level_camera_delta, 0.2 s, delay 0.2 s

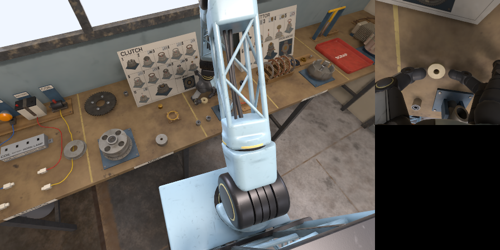R 99 824 687, 0 100 1, 85 0 53, 48, tips 0 -37 158, 30 124 157, 0 35 160, -30 124 157. Camera 835, 0 85 53, 100 0 0

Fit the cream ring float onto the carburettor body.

R500502500500500500493t500504500i500499500m500495500r500500500
